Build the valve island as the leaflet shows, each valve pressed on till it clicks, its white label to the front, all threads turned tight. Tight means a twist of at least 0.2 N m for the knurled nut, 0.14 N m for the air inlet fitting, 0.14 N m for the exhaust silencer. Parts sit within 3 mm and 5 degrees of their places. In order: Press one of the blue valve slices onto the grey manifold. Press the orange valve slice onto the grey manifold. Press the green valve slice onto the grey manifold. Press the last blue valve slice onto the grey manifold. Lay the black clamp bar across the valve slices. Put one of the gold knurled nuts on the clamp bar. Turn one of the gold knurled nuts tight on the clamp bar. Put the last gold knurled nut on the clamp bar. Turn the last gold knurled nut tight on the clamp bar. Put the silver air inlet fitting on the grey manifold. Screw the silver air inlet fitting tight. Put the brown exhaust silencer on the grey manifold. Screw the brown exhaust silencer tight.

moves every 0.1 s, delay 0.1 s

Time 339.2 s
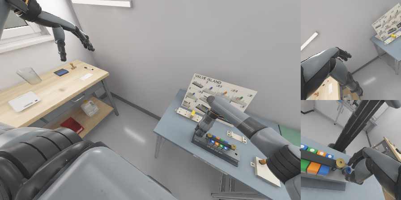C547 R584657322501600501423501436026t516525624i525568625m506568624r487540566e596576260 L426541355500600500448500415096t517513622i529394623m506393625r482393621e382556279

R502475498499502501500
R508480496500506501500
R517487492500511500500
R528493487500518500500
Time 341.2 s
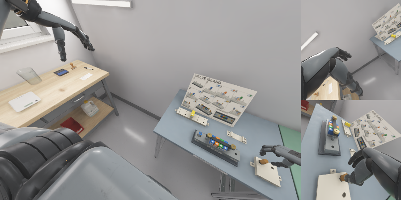C547 R664656283500600500466500594035t516521624i526573625m506573624r487540566e621567205 L426541355500600500448500415096t517513622i529394623m506393625r482393621e382555279

R502500499
R500500500500500499500
hold
hold
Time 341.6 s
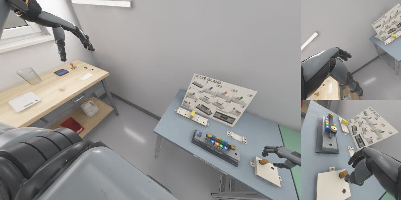C547 R665656282500600500470500595035t516521624i526573625m506573624r487540566e621567204 L426541355500600500448500415096t517513622i529394623m506393625r482393621e382555279

hold
hold
R500502500
R500504500e501499505
R501506499e500501505
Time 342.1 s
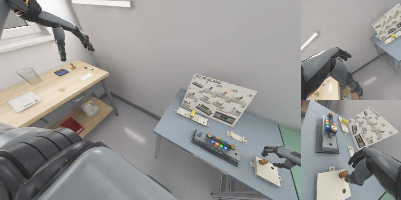C547 R665657282500600500470500595035t516521624i526573625m506573624r487540566e621567205 L426541355500600500448500415096t517513622i529394623m506393625r482393621e382555279

R502507499
R501510499
R501511500t501505500i500498500m500498500
R501511500t501507500i500495500m500495500
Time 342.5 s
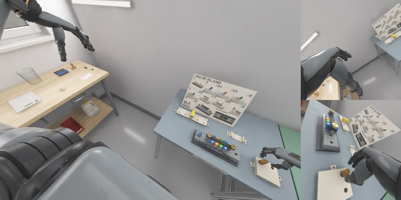C547 R666661282500600500470500595035t516522624i526573625m506573624r487540566e621569207 L426541355500600500448500415096t517513622i529394623m506393625r482393621e382556279

R500510500
R500507500t500505500i500495500m500495500
R500504500t500504500i500495500m500495500
Rt500504500i500495500m500495500
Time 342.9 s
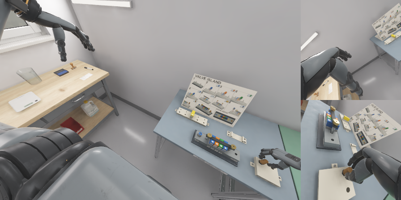C547 R666664282500600500470500595021t517529624i525567625m506567624r487540566e620572209 L426541355500600500448500415096t517513622i529394623m506393625r482393621e382556279

Rt500505500i500495500m500495500
Rt499500500i500495500m500495500
Rt500502499i500499500m500499500
Rt501510497i500497499m500498499r500500499
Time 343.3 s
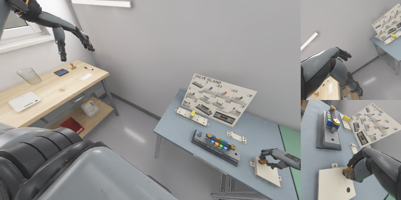C547 R666664282500600500470500595016t517530624i525562625m506562625r487540566e620572209 L426541355500600500448500415096t517513622i529394623m506393625r482393621e382556279

Rt502518495i500495498m500495498r500500497
Rt502520493i499492497m500492496
Rt502518494i499491497r500500497
Ri499490497m500491496r500500497
R500499500r500500497
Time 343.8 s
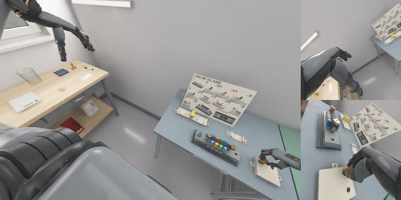C547 R666665282500600500470500595013t517534623i525563625m506562624r487540563e620572209 L426541355500600500448500415096t517513622i529394623m506393625r482393621e382556279

R500497500r500500497
R500492500
R498487501500501500500r500501497
R492480502500502500500
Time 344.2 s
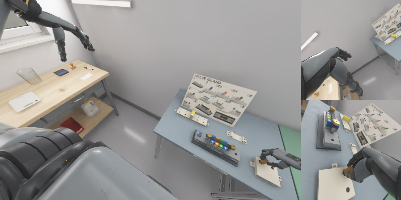C547 R666663282500600500470500595013t517533623i525563625m506562624r487540560e620571208 L426541355500600500448500415096t517513622i529394623m506393625r482393621e382556279

R484474504500504500500
R473472507500506500500r500501499
R463474510500508500500e502465478
R454480513500510500500e501466484
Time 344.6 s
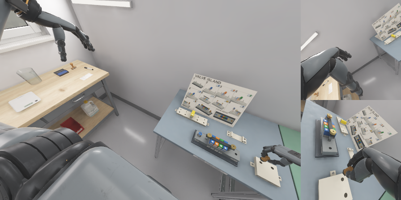C547 R659653284501600500475500597013t517533623i525563625m506562624r487541557e621562200 L426541355500600500448500415096t517513622i529394623m506393625r482393621e382556279

R450486514500511501500e500472489
R453494513500510501500
R460500512501508501500
R470506509501506501500
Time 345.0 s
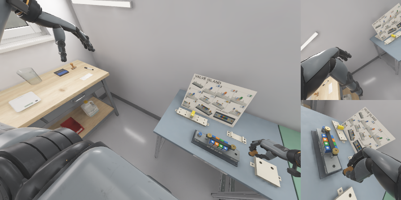C547 R640647289501600499490501600013t517533623i525563625m506562624r487542557e622550195 L427541355500600500448500414096t517513622i529394623m506393625r482393621e382556279

R480510505501504501500
R490512502
R496512501500501500500
R500510501500501500500
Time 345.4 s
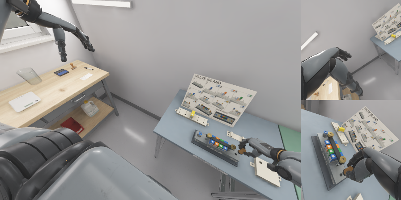C547 R631651292500600500496500600013t517533623i525563625m506562624r487542557e622553195 L426541355500600500448500415096t517513622i529394623m506393625r482393621e382556279

R500508500
R500504500
hold
hold
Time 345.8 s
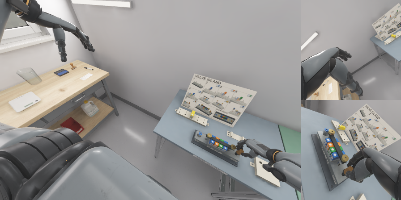C547 R630655292500600500497500600013t517533623i525563625m506562624r487542557e622556195 L426541355500600500448500415096t517513622i529394623m506393625r482393621e382556279

R501500500
R501501499501500500500
R501502499
R501503499501500500500
R500504499502500500500
